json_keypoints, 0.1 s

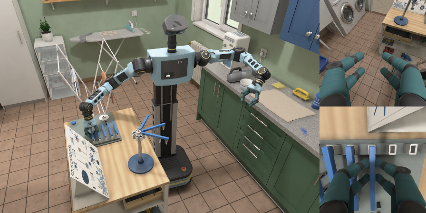R 197 -627 61, 16 1 -99, 10 -100 0, 7, tips 19 -12 131, 19 11 131, -19 11 131, -19 -12 131. L 477 368 330, 38 -67 -64, -87 -49 0, 34, tips 18 25 131, 19 -25 131, -19 -25 131, -19 25 131. Base. Camera 1506 -496 1155, -79 22 -57, 27 96 -1
{"right": {"points": [178.0, -628.1, 179.4, 195.6, -613.4, 60.8, 198.2, -640.1, 60.9], "thumb": [18.6, -12.1, 131.1], "index": [18.6, 10.9, 130.9], "middle": [-18.6, 11.0, 131.1], "ring": [-18.6, -12.2, 130.8]}, "left": {"points": [431.5, 447.7, 407.7, 453.0, 354.4, 330.4, 500.2, 381.1, 330.3], "thumb": [18.3, 25.3, 130.6], "index": [18.6, -25.1, 131.2], "middle": [-18.6, -24.7, 131.1], "ring": [-18.6, 24.8, 130.8]}, "base": [0.0, 0.0, 0.000]}

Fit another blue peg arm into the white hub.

{"right": {"points": [177.4, -628.0, 183.1, 195.4, -616.6, 64.6, 197.3, -636.5, 64.6], "thumb": [18.6, 10.9, 118.1], "index": [18.6, -21.1, 109.9], "middle": [-18.6, -20.0, 111.1], "ring": [-18.6, 20.8, 109.8]}, "left": {"points": [431.4, 447.6, 407.9, 452.8, 354.3, 330.5, 500.2, 381.1, 330.4], "index": [18.6, -25.3, 131.5], "middle": [-18.6, -24.2, 131.0], "ring": [-18.6, 25.0, 130.8]}, "base": [0.1, 0.0, 0.000]}
